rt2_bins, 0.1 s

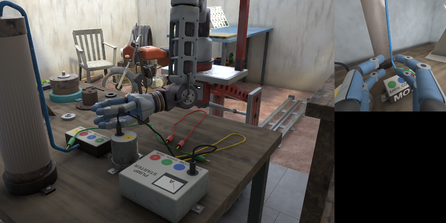R 966 143 104, 92 -39 -5, -39 -92 -10, 23, tips 18 -20 146, 18 20 147, -18 20 147, -18 -20 146. Camera 1405 703 395, -73 -57 -38, -61 80 -1

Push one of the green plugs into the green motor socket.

0 128 127 131 138 128 118 207 128 128 128 128 128 128 128 128 128 128 128 128
